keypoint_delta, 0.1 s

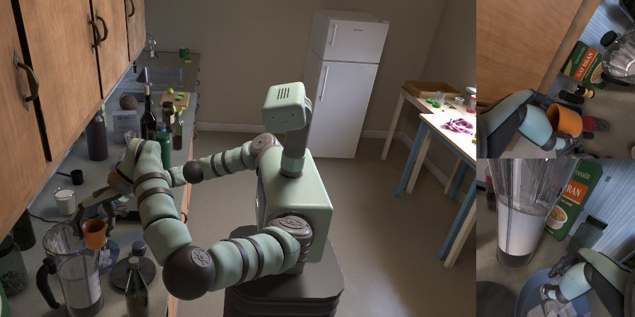R -414 932 940, 17 94 -31, -87 -1 -50, 16, tips 14 25 104, 18 49 104, 3 58 106. L -278 572 626, -2 94 -34, 96 11 26, 42, tips 13 -12 104, 18 -67 105, 4 -66 105. Base. Camera 1036, 4 50 87, 100 -7 0

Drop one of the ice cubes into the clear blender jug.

R508451501487497482512497499t500507498i500498500m500493498 L500500501487498495515501503t501487498i499510499m500504500 B500500500
